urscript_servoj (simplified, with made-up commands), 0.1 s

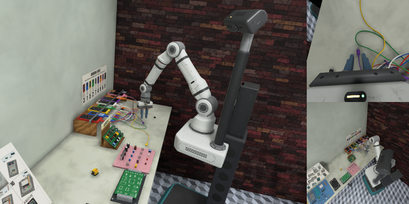R joints 6 37 116 8 33 -153, 507 -34 861, -10 8 -99, 65 76 0, 24. Torso joints 532. Base. Camera -156 1207 1549, 40 -84 -37, -87 -47 12
servoj([0.1124, 0.6536, 2.0259, 0.1317, 0.5708, -2.6648])
rq_move(199)
set_torso([0.532])
set_base([0.000, 0.000, 0.0000])

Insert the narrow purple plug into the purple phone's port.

servoj([0.1106, 0.7039, 2.0243, 0.1432, 0.5215, -2.6721])
